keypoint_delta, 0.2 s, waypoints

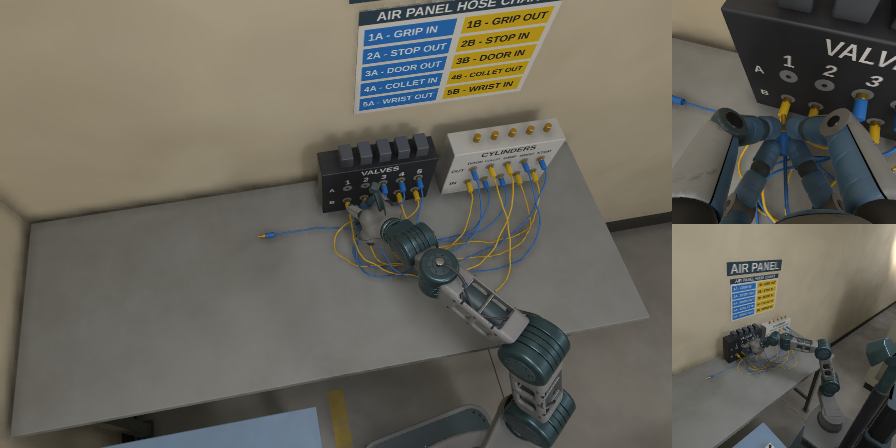R 71 1092 588, -34 69 64, 85 52 -11, 14, tips 0 -16 157, 16 0 158, 0 17 158, -18 0 158. Base. Camera 1226, 0 89 45, 100 -1 0

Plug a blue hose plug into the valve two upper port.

R497498523548508516523493512i500500500m500480489r520500489 B500500500
